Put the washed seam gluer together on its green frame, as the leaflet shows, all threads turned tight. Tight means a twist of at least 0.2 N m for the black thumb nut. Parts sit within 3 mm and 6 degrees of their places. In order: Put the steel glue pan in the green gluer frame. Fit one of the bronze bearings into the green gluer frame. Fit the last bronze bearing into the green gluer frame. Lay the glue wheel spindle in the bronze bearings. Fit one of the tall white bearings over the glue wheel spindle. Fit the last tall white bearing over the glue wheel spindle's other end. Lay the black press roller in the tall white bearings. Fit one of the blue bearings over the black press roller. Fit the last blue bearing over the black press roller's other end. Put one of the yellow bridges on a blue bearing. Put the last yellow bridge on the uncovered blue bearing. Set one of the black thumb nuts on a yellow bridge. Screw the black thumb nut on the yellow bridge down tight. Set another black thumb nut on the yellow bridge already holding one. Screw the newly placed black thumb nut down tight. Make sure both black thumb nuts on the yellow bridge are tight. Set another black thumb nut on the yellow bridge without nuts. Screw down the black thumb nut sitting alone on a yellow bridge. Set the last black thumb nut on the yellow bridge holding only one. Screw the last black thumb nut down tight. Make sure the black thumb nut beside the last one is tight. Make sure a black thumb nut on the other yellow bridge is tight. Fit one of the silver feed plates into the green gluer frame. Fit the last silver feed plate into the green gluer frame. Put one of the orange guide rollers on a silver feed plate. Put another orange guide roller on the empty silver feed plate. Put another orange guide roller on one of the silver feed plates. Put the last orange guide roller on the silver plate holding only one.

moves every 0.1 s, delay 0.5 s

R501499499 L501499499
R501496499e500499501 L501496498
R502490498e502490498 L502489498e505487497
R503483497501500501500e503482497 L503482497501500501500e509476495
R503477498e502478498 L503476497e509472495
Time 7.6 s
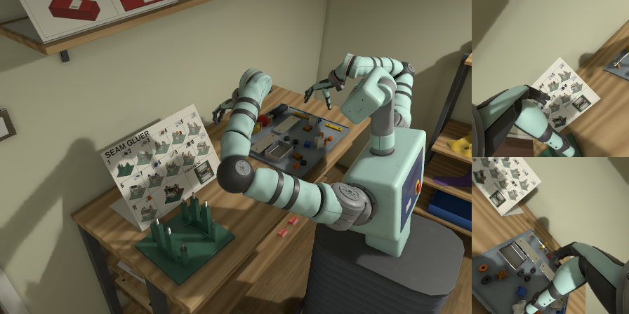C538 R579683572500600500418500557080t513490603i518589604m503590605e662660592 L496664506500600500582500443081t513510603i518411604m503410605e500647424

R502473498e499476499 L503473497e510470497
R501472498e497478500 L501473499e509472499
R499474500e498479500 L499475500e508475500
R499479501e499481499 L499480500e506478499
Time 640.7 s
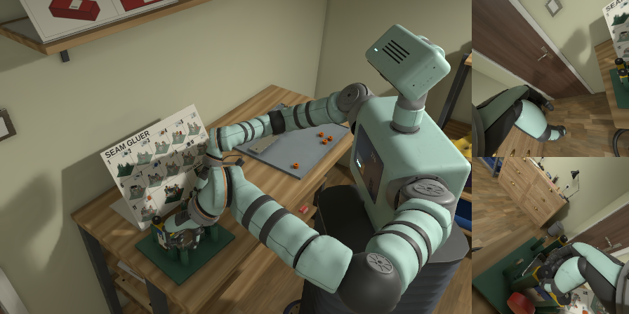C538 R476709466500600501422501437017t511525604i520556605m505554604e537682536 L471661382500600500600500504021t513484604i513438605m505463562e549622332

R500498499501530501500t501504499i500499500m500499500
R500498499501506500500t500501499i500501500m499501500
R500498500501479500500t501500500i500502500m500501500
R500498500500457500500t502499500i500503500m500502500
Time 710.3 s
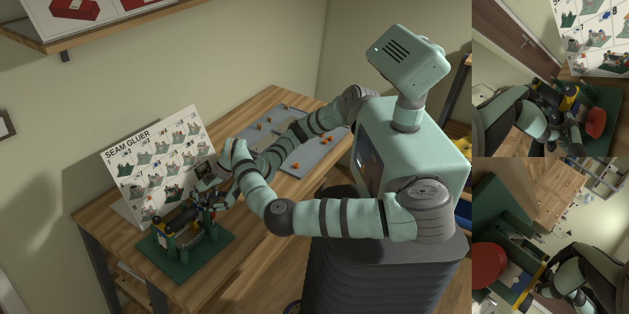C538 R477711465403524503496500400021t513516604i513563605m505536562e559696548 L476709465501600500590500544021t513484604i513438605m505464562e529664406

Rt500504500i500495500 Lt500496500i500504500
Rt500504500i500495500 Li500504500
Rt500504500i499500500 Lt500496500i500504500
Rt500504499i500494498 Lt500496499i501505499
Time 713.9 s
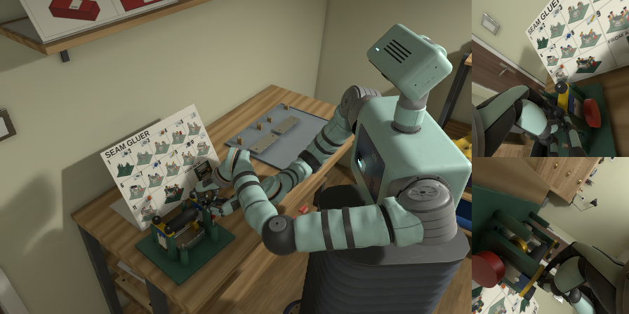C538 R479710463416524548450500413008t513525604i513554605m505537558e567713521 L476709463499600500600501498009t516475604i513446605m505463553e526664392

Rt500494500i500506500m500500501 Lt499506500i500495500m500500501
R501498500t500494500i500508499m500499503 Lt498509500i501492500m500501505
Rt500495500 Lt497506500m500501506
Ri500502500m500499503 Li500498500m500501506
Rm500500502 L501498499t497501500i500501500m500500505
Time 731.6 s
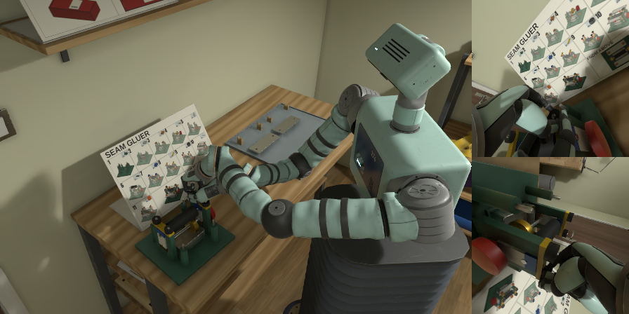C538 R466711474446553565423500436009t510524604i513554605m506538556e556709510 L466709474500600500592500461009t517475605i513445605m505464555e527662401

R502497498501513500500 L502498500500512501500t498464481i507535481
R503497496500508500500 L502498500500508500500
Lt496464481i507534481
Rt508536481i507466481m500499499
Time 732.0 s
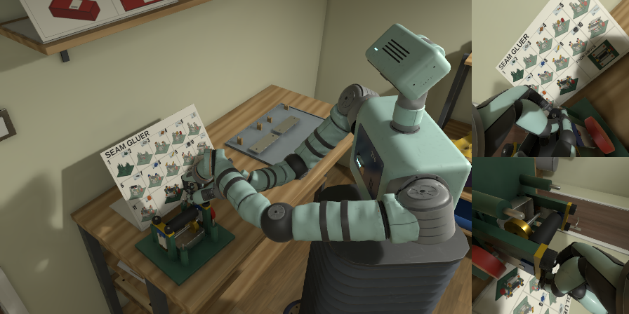C538 R466711474458553574413500451010t510523604i513554604m506538554e552706505 L465709474500600500583499445009t518475604i512445605m505463553e526662399

hold
R502498499500500500500 L502498499
hold
L502498499500500500500
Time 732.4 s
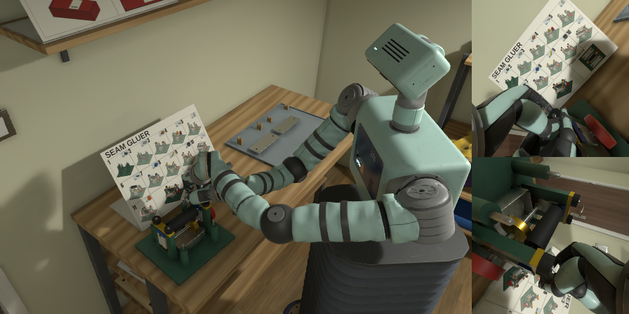C538 R465711474467553578408500462009t510524604i513554605m506539554e551705499 L465709474500600499577500436009t520475604i513445605m505462552e526662399

R502498498 Lt494464480i507535480
R501498499500500500500
hold
hold
Rt509536481 Lt493465481
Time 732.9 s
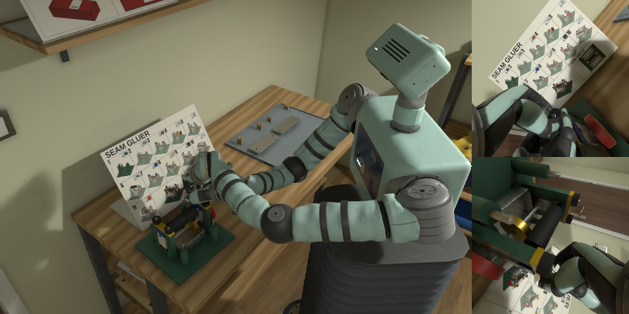C538 R465710475467553578408500462009t511525604i513554605m506538553e551705500 L465709474500600499577499436009t520475604i513445605m505462552e526662399

Rt508535482i506468483 Lt494465482i506534481
R502498498t504518494i503483494 Lt496483494i503518494
R503498495t499500500i500500501 L502498500t501500500i500500501
R504498495t500499500i500501500 L503498500501501500500t500501500i500499500
R503498496t500499499i499501499 Lt500501500i500499500
R502498497500501499500t500499500i500500499 Lt500501499i500499499
Rt500498500i500501500 Lt500503499i500498499
Rt501493500i500506500m500499504 Lt497509500i500493500m500501504
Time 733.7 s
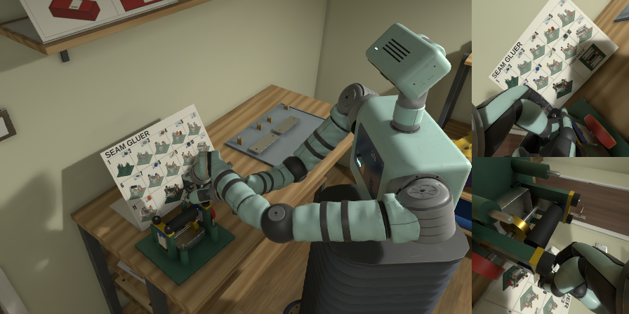C538 R465710474467553578408500462011t511523604i514555605m506538553e551705499 L465709474500600499577499436010t520476604i512444605m505462552e526662399

Rt502494500i500508500m500499506 Lt495510500i501493500m500501505
Rt502495500i500505500m500499506 Lt494509500i501496500m500500505
Rt501500500i500500501m500500505 Lt496502500i500501500m500500505
R501498501500495501500i500498500 L501499499500495500500t498498500m500500505
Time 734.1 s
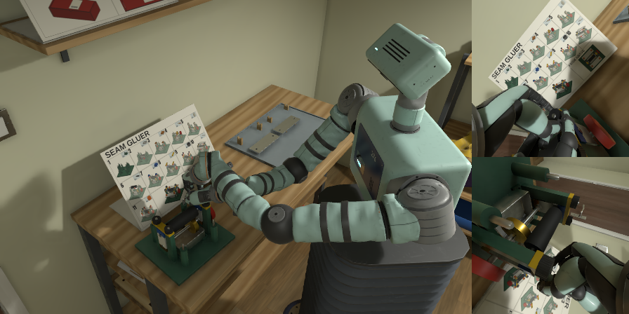C538 R466710473468553579407500462015t511520604i513558605m506538553e551705498 L466709474500600500577500436014t519478604i512441605m505462552e526662399

R502498501500488501500m500500502e499501525 L501498499500488500500
R503499501500483500500m499500502 L501498500500483501500i500501500
R503499502500482500500t500501500 L501498500500482501500t499498500m500500501
R503498502500482500500 L501498500500482500500
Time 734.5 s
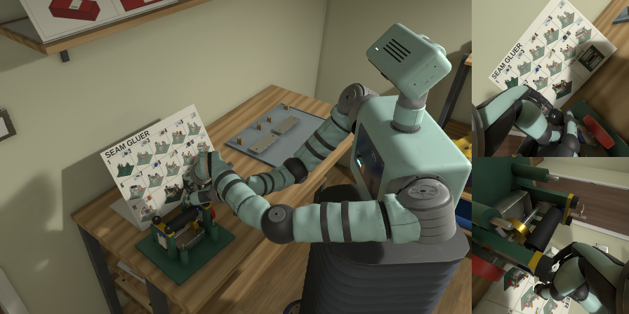C538 R466710473468553579407500462023t513514604i513564605m506536560e551705498 L466709474500600500577500436025t513487604i513435605m505463558e526662399

R503498502500481500500m500500501 L501498499500482500500
R503499502500481500500e498490537 L502499499500482500500
R502499501500482500500 L501499499500482500500t499500501
R502498501499487500500 L501498499500487500500
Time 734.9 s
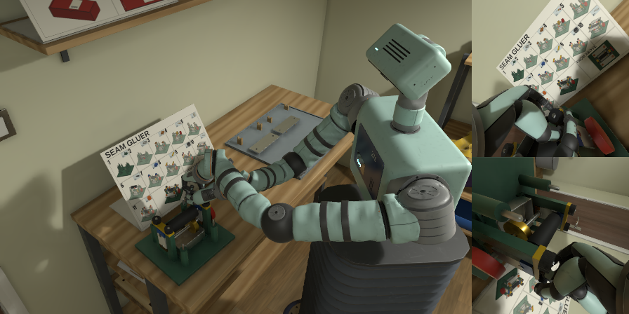C538 R466710473451553570418500443021t513515604i513562605m505537562e551706510 L466709474500600500589500455022t513484604i512437605m505463562e527662400

R502498501499494500500
hold
Lt498497499
Rt500504500i500496500 Lt499493499i500504500
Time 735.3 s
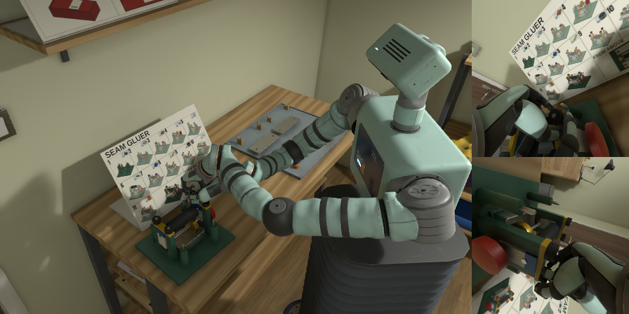C538 R466710473434552554437500422021t513516604i513563605m505537563e551702525 L466709474500600500598500482021t513484604i512437605m505463562e528662405

Rm500499499
Ri500496500 Li500504500
Rt500504500i500496500 Lt499496500i500504500
R501498499i500496500 L501498499500500500500t499496500i500504500
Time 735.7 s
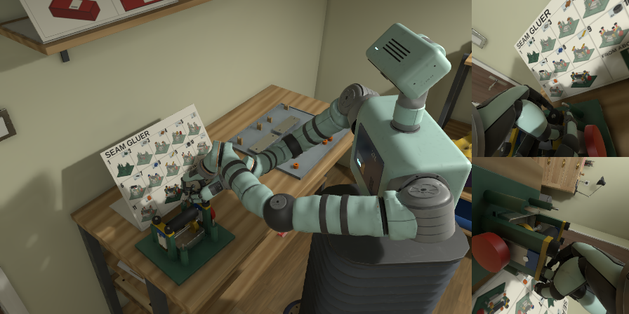C538 R466710474431553550441500419021t513516604i513563605m505537563e551701528 L466709474500600500599500486021t513484605i512437605m505463562e528661406

Rt500503500i500498500 Lt499496500i500505500
Rt499500500 Lt499495500i500499500
Rt501515496i502484495m500500498 Lt499490498i501509498
Rt503529488i505471487m500500497 Lt501476491i504523491m500500498
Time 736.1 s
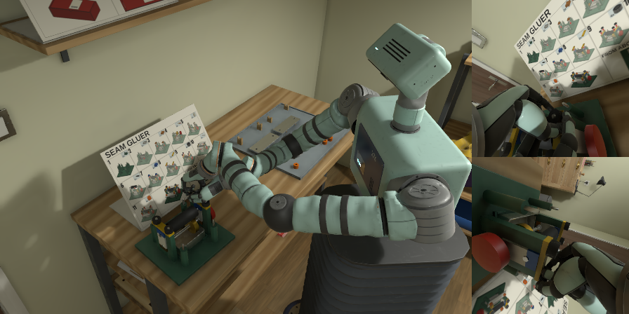C538 R466710474431553550441500419015t513520604i513558605m505537563e551701528 L466709474500600500599500486015t514480605i513441605m505463562e528661406

Rt504536482i506465480 Lt503465482i506535482m500500497
R501498499500503500500i507466481m500500497 L501498498500503500500t504464481i507535481
R501498498500508500500t505536482i507465481 L502498499500509500500t503463481i507535481m500500497
R502498497500511500500m500500497 L502498499500512500500
R502498496500512500500 L501498499501512500500m500500497
R501498497500512500500 L502498499501512500500t500464481
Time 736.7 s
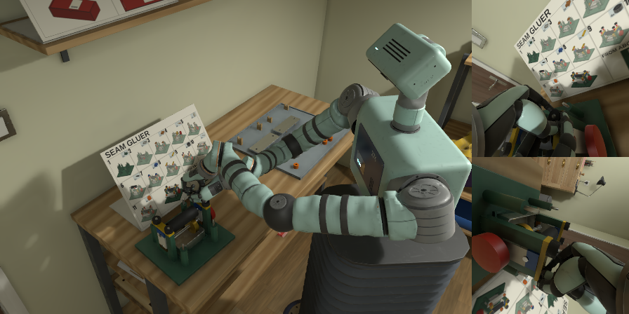C538 R466710474431553550441500419010t513523604i513555605m505537560e551701528 L466709474500600500599500486010t515476604i513444605m505463560e528661407

R501498497500512500500m500500498 L502498500500513500500
R501498498500513500500 L502498501500513500500m500500498
R501498498500513500500e495499479 L502498501500512500500
R501498499501513500500i506467482m500500498e491495484 L502498500500512500500i507536480m500500498
